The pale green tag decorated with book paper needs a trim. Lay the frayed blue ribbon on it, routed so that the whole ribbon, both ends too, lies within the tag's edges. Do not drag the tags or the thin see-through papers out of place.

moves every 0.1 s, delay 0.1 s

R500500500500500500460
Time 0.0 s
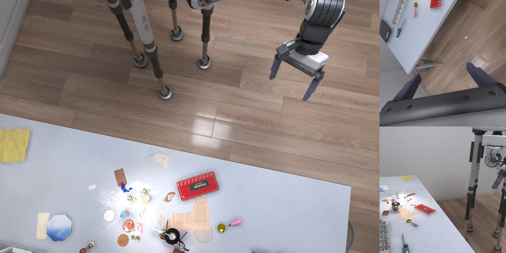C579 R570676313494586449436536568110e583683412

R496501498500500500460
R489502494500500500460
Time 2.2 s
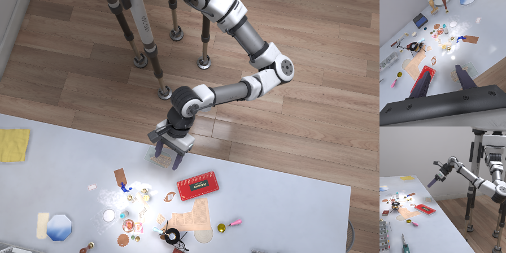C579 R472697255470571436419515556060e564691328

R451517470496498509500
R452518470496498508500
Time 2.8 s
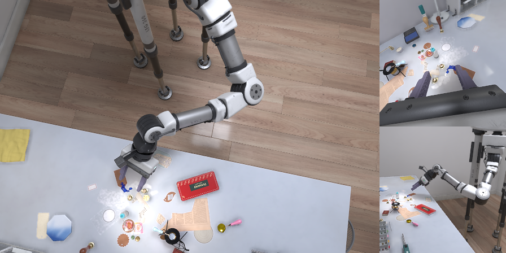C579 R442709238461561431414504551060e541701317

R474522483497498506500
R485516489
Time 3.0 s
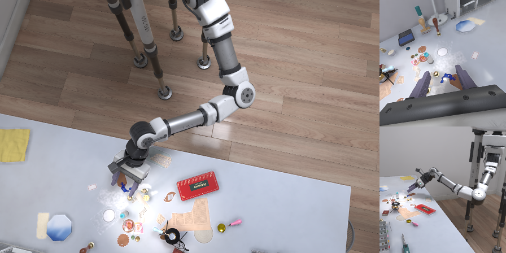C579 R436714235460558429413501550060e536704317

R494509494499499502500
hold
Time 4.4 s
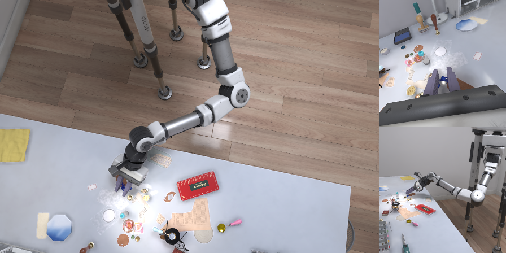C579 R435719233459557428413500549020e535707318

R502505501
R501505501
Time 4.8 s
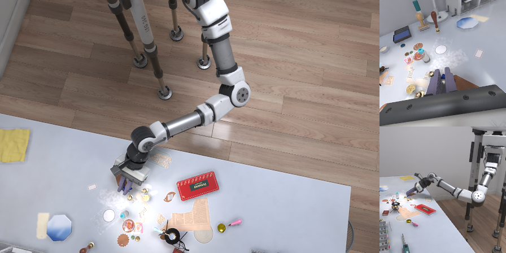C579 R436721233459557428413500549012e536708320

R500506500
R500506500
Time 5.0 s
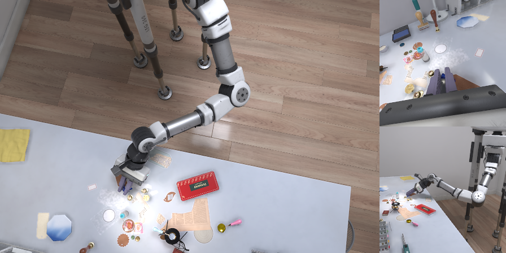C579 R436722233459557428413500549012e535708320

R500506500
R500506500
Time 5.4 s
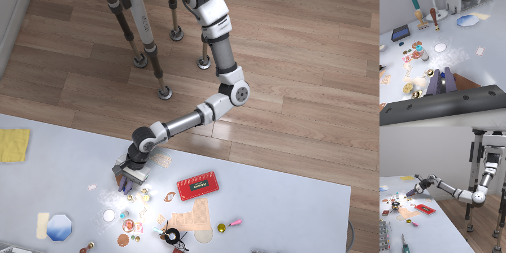C579 R436723233459556428413500549012e535709321

hold
hold
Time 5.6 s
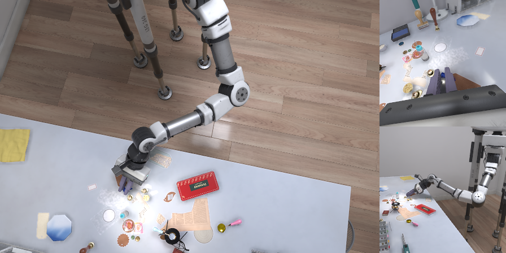C579 R436723233459556428413500549012e535709321

hold
hold
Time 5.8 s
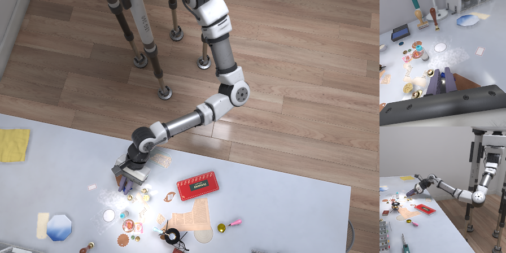C579 R436723233459556428413500549012e535709321

R500500500500500500494
R500501500500500500494
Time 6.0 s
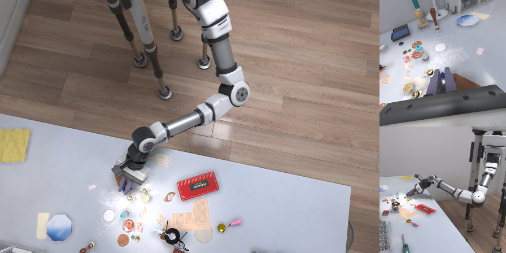C579 R436723233459557428413500549012e535709321

R500502500500500500494
hold
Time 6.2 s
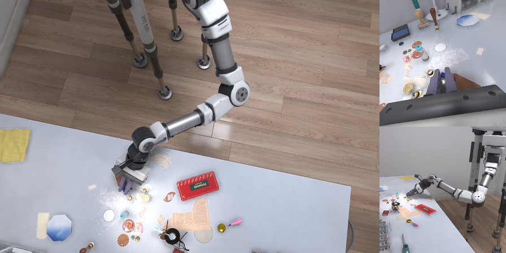C579 R436723233459556428413500549009e535709321

R500503500500500500495
hold
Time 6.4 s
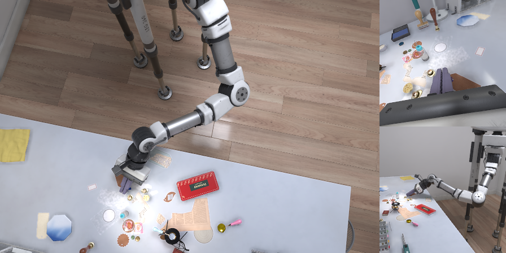C579 R436723233459556428413500549002e535709321

hold
hold
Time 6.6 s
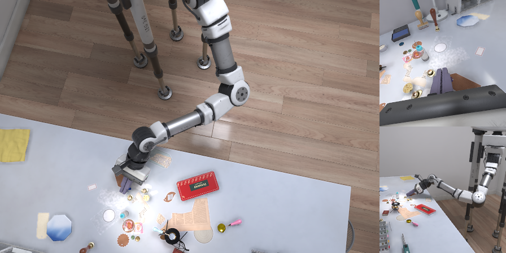C579 R436723233459556428413500549001e535709321

hold
hold
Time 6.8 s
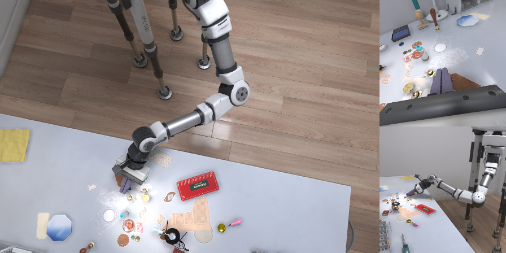C579 R436723233459556428413500549001e535709321

hold
R500504500
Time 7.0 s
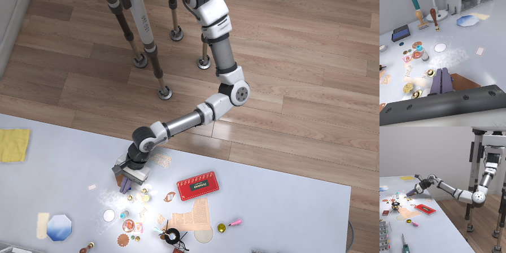C579 R436723233459556428413500549001e535709321

hold
hold
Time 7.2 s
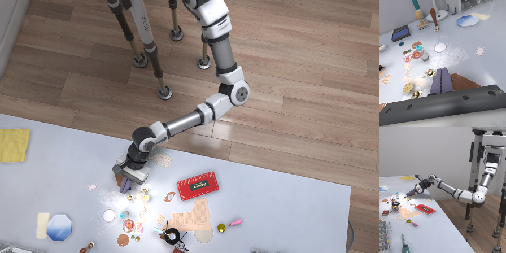C579 R436723233459556428413500549001e535710321

R500503500
hold
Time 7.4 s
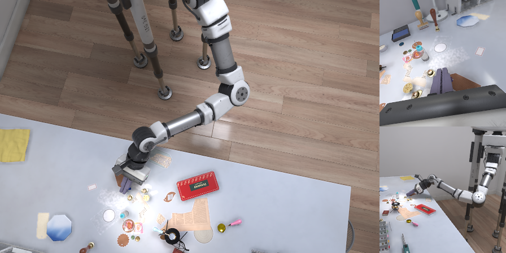C579 R436723233459555428413500549001e535710321

hold
R500504500
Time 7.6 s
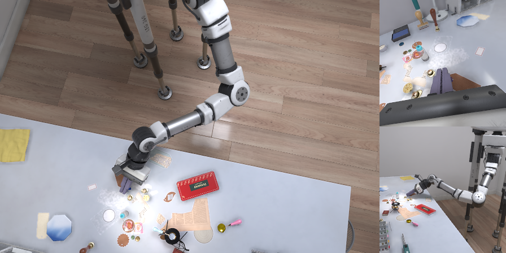C579 R436723233459556428413500549001e535709321

hold
R500503500
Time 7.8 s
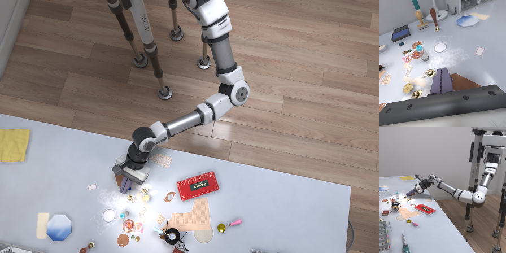C579 R436723233459556428413500549001e535710321

hold
R500504500
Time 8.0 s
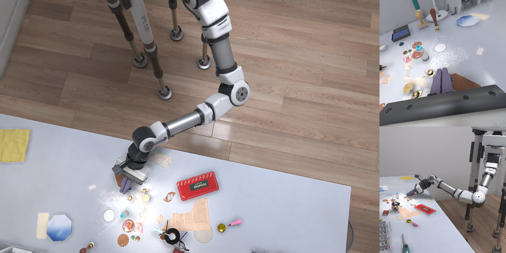C579 R436723233459556428413500549001e535710321

hold
hold
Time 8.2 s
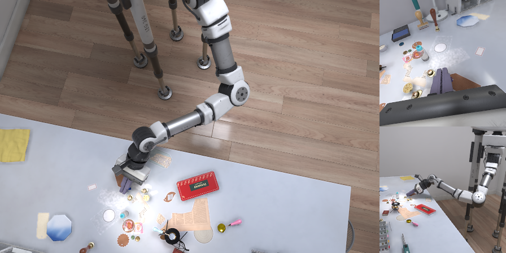C579 R436723233459556428413500549001e535710321

R500503500
hold
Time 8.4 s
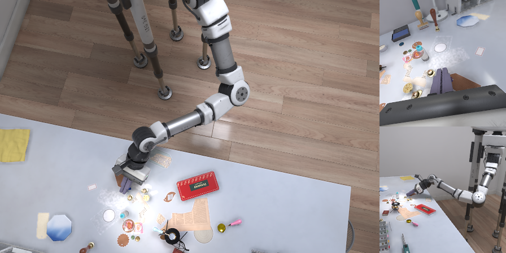C579 R436723233459556428413500549001e535710321

hold
R500504500
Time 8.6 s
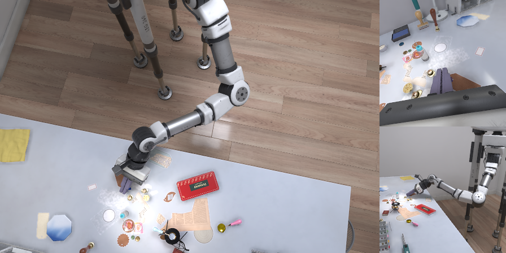C579 R436723233459556428413500549001e535710321

hold
hold
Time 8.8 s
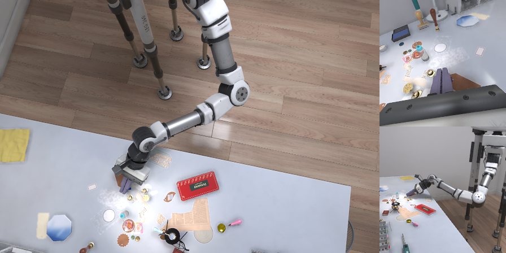C579 R436723233459556428413500549001e535710321

R500503500
hold
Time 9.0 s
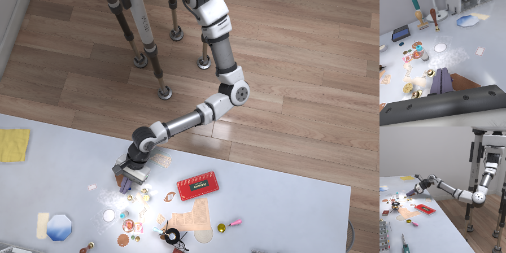C579 R436723233459555428413500549001e535710321

R500504499
hold
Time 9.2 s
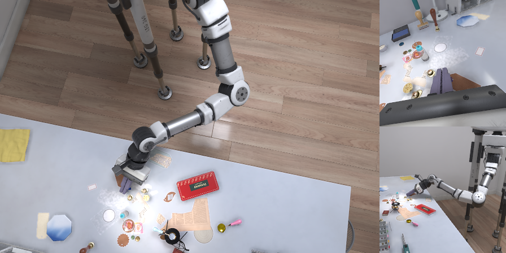C579 R436723233459556428413500549001e535710321

R500503500
hold
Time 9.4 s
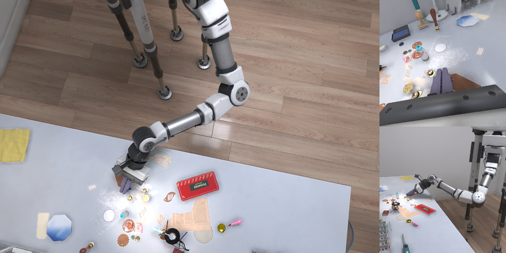C579 R436723233459556428413500549001e535710321

R500504500
hold
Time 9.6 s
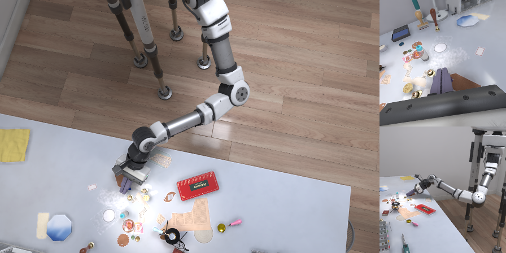C579 R436723233459556428413500549001e535710321

hold
R500503500
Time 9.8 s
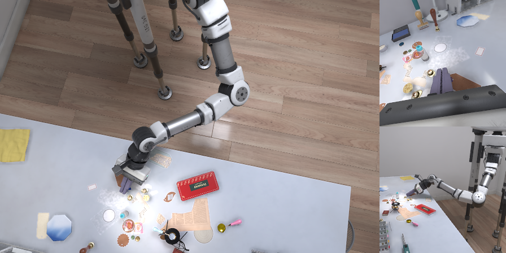C579 R436723233459555428413500549001e535710321

hold
R500504500
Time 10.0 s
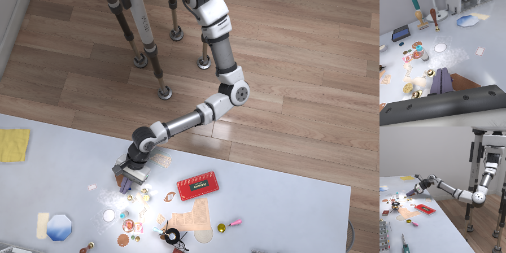C579 R436723233459556428413500549001e535710321

hold
hold
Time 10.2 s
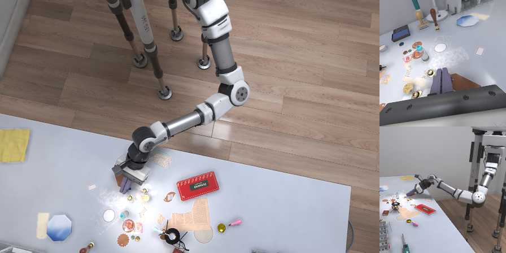C579 R436723233459556428413500549001e535710321

hold
R500503500
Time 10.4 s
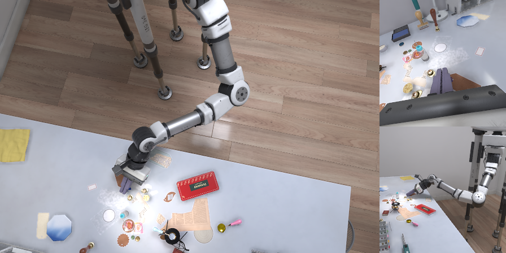C579 R436723233459555428413500549001e535710321

hold
R500504500
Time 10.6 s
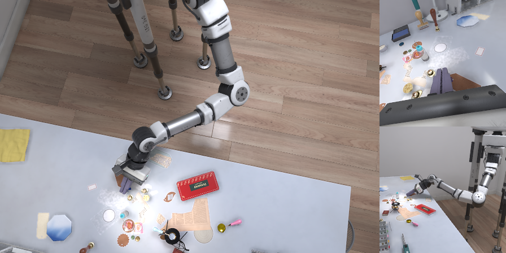C579 R436723233459556428413500549001e535710321

hold
hold
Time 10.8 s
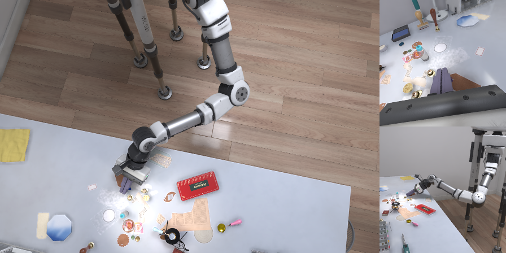C579 R436723233459556428413500549001e535710321

R500503500
hold
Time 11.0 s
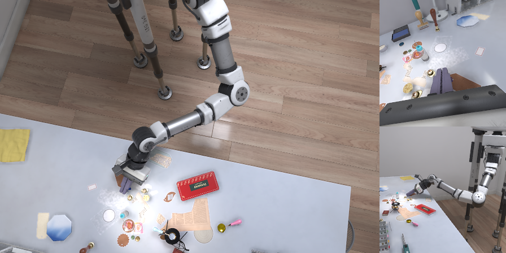C579 R436723233459555428413500549001e535710321

hold
R500493500
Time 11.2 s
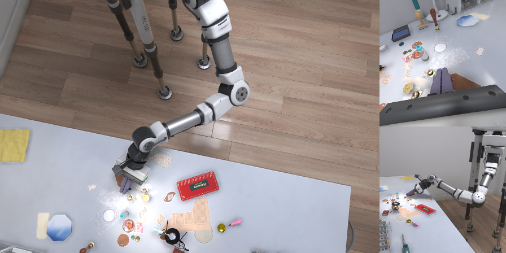C579 R436723233459556428413500549001e535710321

R503485502501500499500
R512476511501499499500
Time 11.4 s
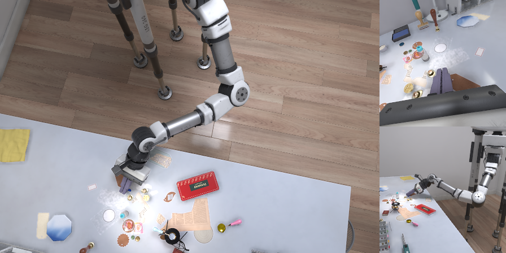C579 R436720234459556428413500549001e536708320

R524474522502499499500
R533482530502499499500
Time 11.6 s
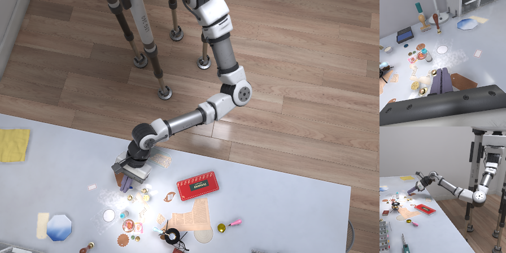C579 R441715238460557428413500548001e539708322

R538494534502498499500e531506528
R540505537502498499500
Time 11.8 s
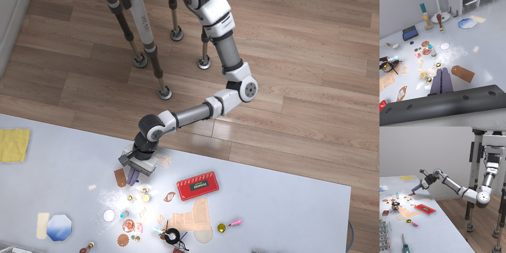C579 R448713245461558429412500548001e545709327

R540510536502498499500
R536515532502498499500
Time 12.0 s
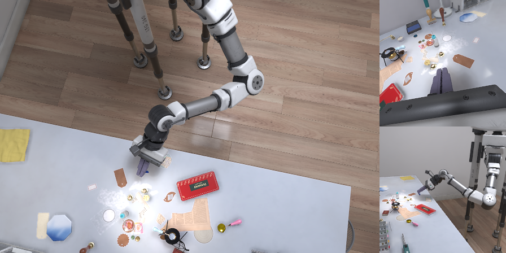C579 R455714250462559429412500547001e549710331

R529518527502499499500
R518517517502499499500
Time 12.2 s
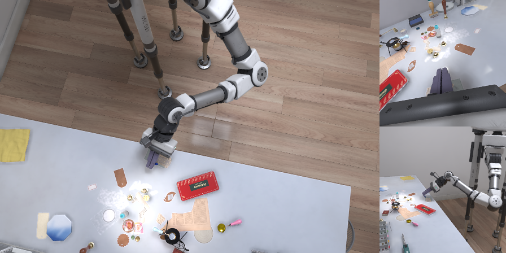C579 R463718258464560429411500546001e556714344

R509514508
R503509503
